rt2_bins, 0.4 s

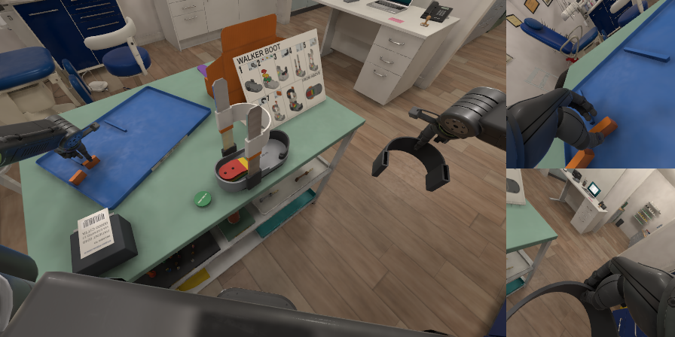R 570 -397 186, 0 0 -100, 82 -57 0, 0, tips 14 33 104, 21 43 106, 5 44 105, -8 36 47, -19 35 42. L 492 662 50, 0 0 -100, -34 -94 -1, 28, tips 12 -19 105, 20 -60 106, 5 -60 105, -8 -34 55, -18 -33 50. Base. Head 8 54. Camera 126 11 605, 58 8 -81, 14 -99 0

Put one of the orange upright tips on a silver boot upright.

0 128 128 128 128 128 128 253 127 129 128 128 128 128 128 128 128 128 128 128 128 128 128 128 128 119 127 129 127 167 128 128 128 128 128 128 128 128 128 128 128 128 128 128 128 128 128 128 128 128
